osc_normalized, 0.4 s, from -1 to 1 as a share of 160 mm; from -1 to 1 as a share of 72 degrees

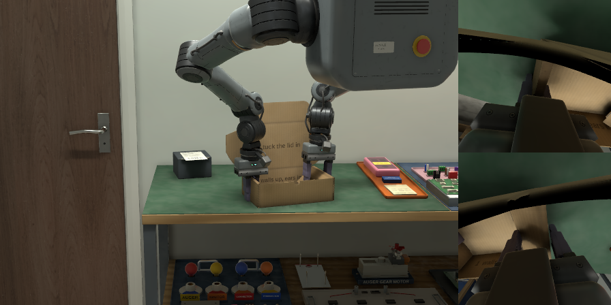R 471 -79 46, 0 5 -100, -1 -100 -5, 58. L 475 140 15, 0 0 -100, -1 -100 0, 13. Base. Camera -1347 794 610, 93 -30 -23, -31 -95 0

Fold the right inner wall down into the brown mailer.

[0.001, -0.094, -0.130, -0.027, -0.002, 0.000, -0.24, 0.000, 0.000, 0.000, 0.000, 0.000, 0.000, 0.88, 0.000, 0.000, 0.000]
